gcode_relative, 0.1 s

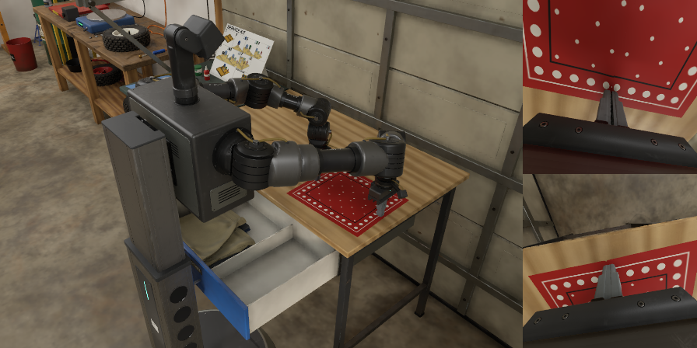R 607 -269 173, 0 0 -100, -100 -5 0, 0. L 592 34 173, 0 -1 -100, -100 -5 0, 1. Base. Camera -502 -1026 1226, 51 65 -56, 78 -63 -3

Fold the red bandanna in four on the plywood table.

T1 G91 G1 X0.3 Y-0.4 Z5.1 A0.0 B0.0 C0.0 S0.5
T2 G91 G1 X0.0 Y0.0 Z5.7 A0.2 B0.1 C0.0 S0.4
